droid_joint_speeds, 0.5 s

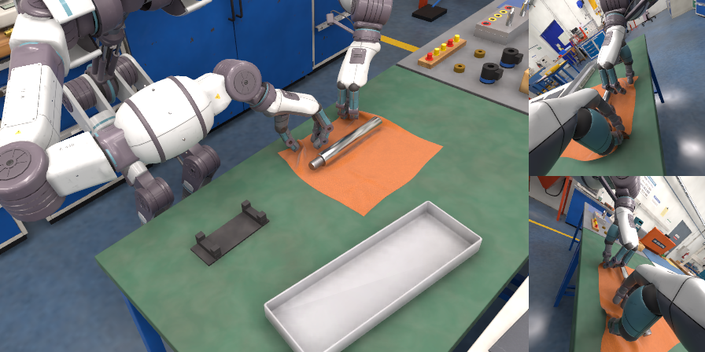R joints 109 42 -77 120 61 -57 26, 669 40 24, 9 9 -99, 57 81 13, 30, tips 21 35 153, 29 85 154, 6 85 154. L joints 112 63 -76 113 97 -59 -20, 685 204 29, 0 1 -100, -41 91 0, 0, tips 23 -55 150, 34 -71 155, 6 -64 152. Torso joints 289. Camera 1264 -673 744, -54 52 -66, 74 67 -7

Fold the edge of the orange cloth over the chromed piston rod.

[-0.01, 0.05, 0.01, 0.03, 0.01, 0.01, -0.01, 0.68, 0.000, -0.005, 0.000, 0.000, 0.000, 0.000, 0.000, 0.000, 0.000, 0.00, 0.00, 0.00, 0.00, 0.00, 0.00, 0.00, 1.00, 0.000, 0.000, 0.000, 0.000, 0.000, 0.000, 0.000, 0.000, 0.000, 0.000]
